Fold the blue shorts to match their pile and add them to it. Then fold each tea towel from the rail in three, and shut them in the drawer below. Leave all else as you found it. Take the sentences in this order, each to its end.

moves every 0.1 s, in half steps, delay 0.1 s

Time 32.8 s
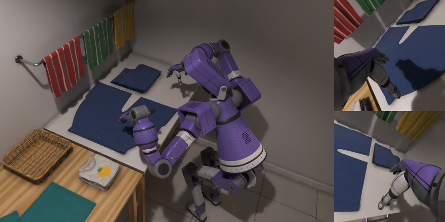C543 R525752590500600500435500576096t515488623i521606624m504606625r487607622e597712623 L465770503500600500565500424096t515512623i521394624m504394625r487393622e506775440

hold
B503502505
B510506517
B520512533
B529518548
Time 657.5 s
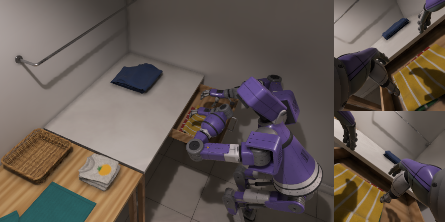C543 R583790586459589519417455533076t515503625i521593626m504595625r487595622e691761603 L565791543478597512582525448093t515507624i521399625m504399625r487399622e552772465

R474476510505508519500t500513500i500492500m500495500 L460476484504498503500e485482463
R478480509507506519500t500502499i500497500m500497500r500497500 L462478482t500501500i500499500m500499500r500499500
R485482508507504519500t500504500i500497500m500498500 L465480480
R489484506507502519500t500495499i500501500m500498500 L467484481502498500500t500501500m500499500r500499500
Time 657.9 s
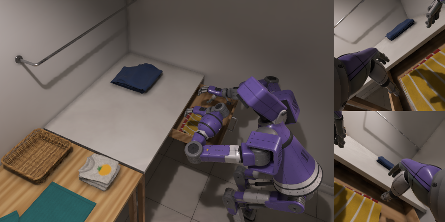C543 R577785588449583524425444534065t515509625i521588626m504591625r487592622e688763603 L558786540477596514582527450095t515508624i521398625m504399625r487398622e550769460

R489486504509502520500r500498500 L467484481m500499500
R490488502509500520500t500499500i500499500m500498500 L465484478t500501500i500499500m500498500r500498500
R491488503509500520500t500503500r500497500 L465484476500498502500m500499500
R493488505509500518500t500509500i500496500m500498500r500496500 L467486477t501501500m500499500
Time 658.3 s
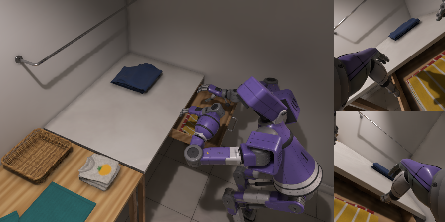C543 R574781590437572530435431531068t515506625i521588626m504589625r487590622e689766603 L549782535477596514583527451096t515509624i521396625m504397626r487396622e548767451

R493490505509500518500t500499500i500501500m500499500 L468486475e494486461
R493490505509500520500t500507500i500495500m500496500r500496500 L466486472502500502500t500501500m500499500r500499500
R493490503509500520500t500499500i500499500m500498500r500498500 L466488472502498502500t500501500
R494492501509500520500t500504500r500497500 L466490470i500498500m500498500
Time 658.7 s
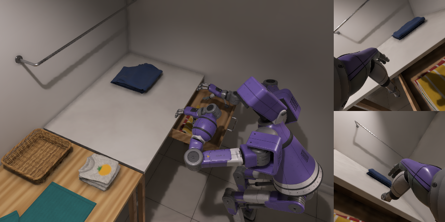C543 R573779591429562534444422527062t515510625i521586626m504587625r487586622e689769602 L543780530475596514582529451096t515510624i521397625m504396626r487395622e547765445

R494494501509500520500t501514498i500493499m500495499 L466490470t500501500m500499500
R496494501509500520500t500501500i500496500m500496500r500497500 L466492468t500501500i500498500m500499500r500499500
R496496501507500517500t500505500i500496500m500496500 L466492468502498502500
R498498502507500517500t499494500r500497500 L469494467t500501500i500499500m500499500
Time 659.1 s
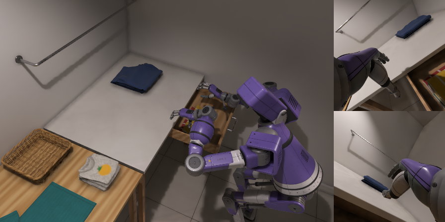C543 R571777591421549537456413521047t516519624i521580625m504582625r487583622e689773601 L536778524475596514583529452096t515511623i521395625m504395626r487394622e548764436

R498500502508500515500t500497500r500498500e498510498 L472496469
R500500502506500513500m500499500 L476498474
R500500502504500511500m500499500 L483498481e504490474
R500502500503500507500 L488500486
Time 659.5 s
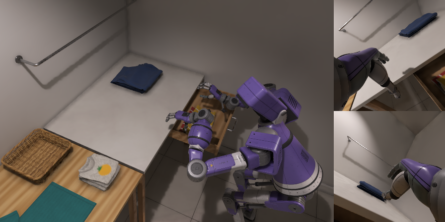C543 R571776592416538539466407516050t515514624i521579626m504580625r487580622e689775600 L530777517474595515583530453096t515512623i521395624m504394626r487394622e549764428

L493500493
hold
hold
hold
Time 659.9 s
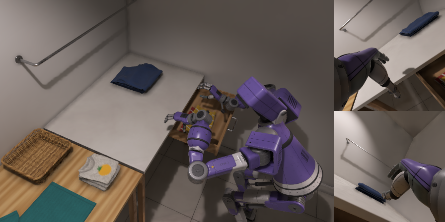C543 R571776592415535540469406515050t515514624i521579626m504580625r487580622e688776599 L528777516474595515583530453096t515512623i521394624m504394626r487394622e549763426

B496500500
B485500500
L502498498 B470500500
R505496497502500502500 B455500500
B445500500
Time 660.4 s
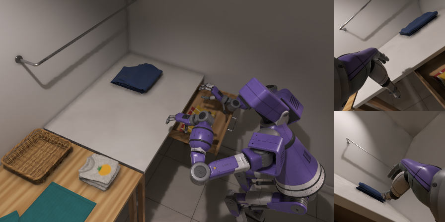C543 R577776588415535540469406515050t515514624i521579626m504580625r487580622e698776594 L535777512474595515583530453096t515512623i521394624m504394626r487394622e559763420

B441500500
B445500500
R500500500 B453500500
L496502501500498500500 B465500500
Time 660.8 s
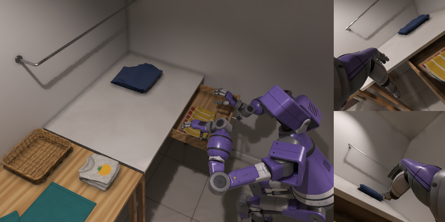C543 R596775576415534540470406514050t515514624i521579626m504580625r487580622e713777584 L554776500474595515583530453096t515512623i521394624m504394626r487394622e575763411

B480500500
L497502504500500500500
hold
hold
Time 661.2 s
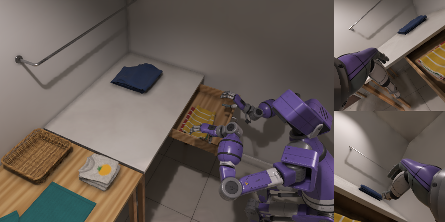C543 R605776571415534540469406515050t515514624i521579626m504580625r487580622e722777579 L562776495473595515583531453096t515512623i521394624m504394626r487394622e583763406

hold
hold
hold
hold
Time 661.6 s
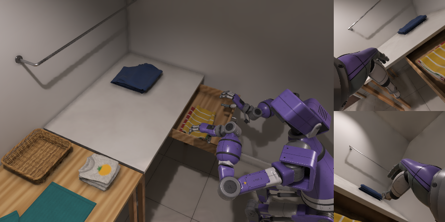C543 R604776572415534540469406515050t515514624i521579626m504580625r487580622e722777579 L562777496473595515583531453096t515512623i521394624m504394626r487394622e583763406

R505502497
R511504494t500501500i500499500r500499500
R517506493m500499500
R522508489502500502500m499500500
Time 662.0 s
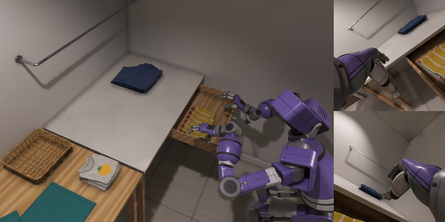C543 R606776571415534540469406515050t515515624i521579626m504580625r488580622e723776579 L562777496473595515583531453096t515512623i521394624m504394626r487394622e583763406

R528510486m500499500
R533514485502500502500m501500500r500499500
R533518483m500499500
R533520483500500502500i500499500m499500500r500499500
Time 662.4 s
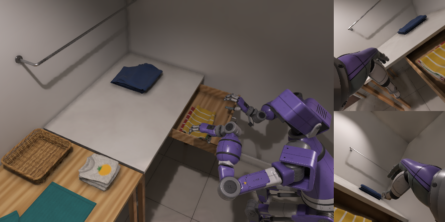C543 R613779567414532540471405513049t515515624i521578626m504579625r488579622e728775578 L562777496473595515583531453096t515512623i521394624m504394626r487394622e583763406

R533520485500500502500t500505500i500497500m500499500
R533520485502500502500t500502500i500499500m500498500r500499500
R533520485t500504500i500497500
R531522485502500502500t500499500i500500499r500499500
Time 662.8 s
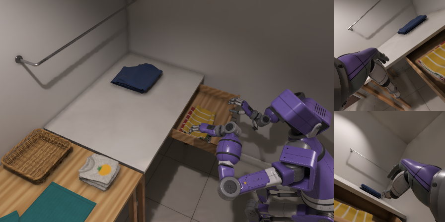C543 R620783564414531541472405513044t515518624i521576626m504577625r488578622e732774577 L562777496473595515583530453096t515512623i521394624m504394626r487394622e583763406

R530522487i500500499
R528524486t500499500i500501500m500499500r500499500
R529526484
R530526487t500501500i500499500r500499500
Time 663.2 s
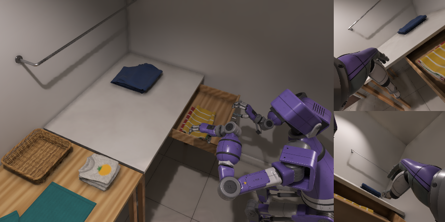C543 R625788561414530541473405513044t515517624i521577625m504576625r488577622e735774576 L562777496473595515583530453096t515512623i521394624m504394626r487394622e583763406

R530528487t500505500i500498500m500499500
R530530487t500501500i500500501m501500500r500499500
R528532486i500499500m500499500
R524532488498500498500t500500499m500500501r500498500
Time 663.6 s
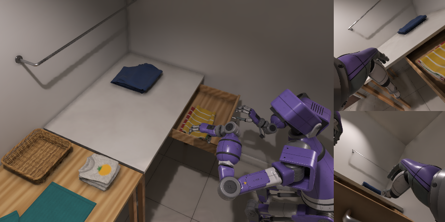C543 R632794558414530541473405513041t515520624i521576626m504576625r488576622e737774575 L562777496473595515583530453096t515512623i521394624m504394626r487394622e583763406

R522534489t500499500m500499500e500504498
R520532491t500500501
R515530492498500498500t500500501
R511532494497500493500
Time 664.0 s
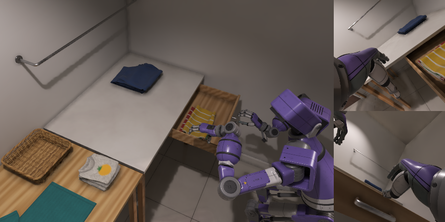C543 R637801556414531540472405514041t515519625i521574625m504575625r488575622e738776574 L562777496473595515583531453096t515512623i521394624m504394626r487394622e583763406

R509532497496500489500
R509530497494500487500t500500499
R507528497494500487500
R505530497494500487500
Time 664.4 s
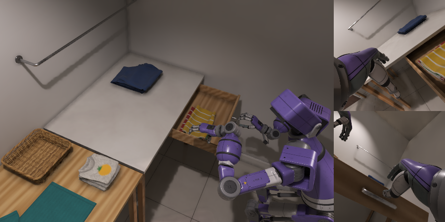C543 R639807555417539539465408517040t515519624i521574625m504575625r488575622e739776573 L562777496473595515583530453096t515512623i521394624m504394626r487394622e583763406

R504526499494500487500
R502522498496500489500
R500516498497500493500
R500512500497500495500
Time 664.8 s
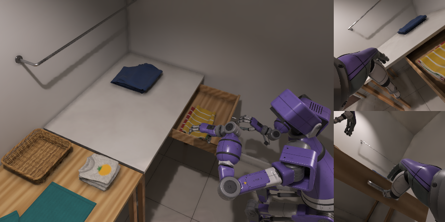C543 R639813554420547538457412520040t515519624i521574625m504575625r488575622e740776573 L562777496473595515583530453096t515512623i521394624m504394626r487394622e583763406

hold
hold
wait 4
R498500502
hold
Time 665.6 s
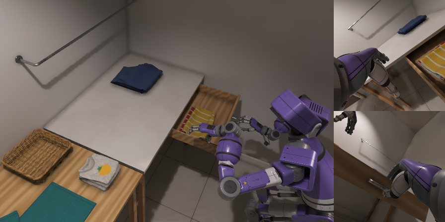C543 R639814555421549537456413521040t515519624i521574625m504575625r488575622e740776573 L562777496473595515583531453096t515512623i521394624m504394626r487394622e583763406

hold
hold
R496504501500500498500t500502500i500499500
R489508504t500506500i500497500m500498500
R487510506499500496500t500501500i500499500m500499500
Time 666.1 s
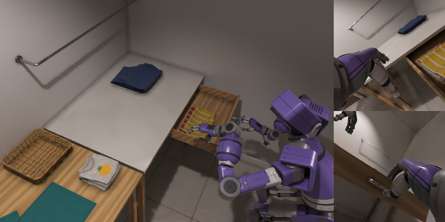C543 R639815555421549537456413521039t515520624i521574625m504575625r488575622e739776573 L562777496473595515583531453096t515512623i521394624m504394626r487394622e583763406

R487512506t500505500i500497500m500498500r500499500
R487510506499500496500t500498500i500501500m499500500
R487510508499500496500t500499500i500501500
R487510506499500496500t500497500i500501500
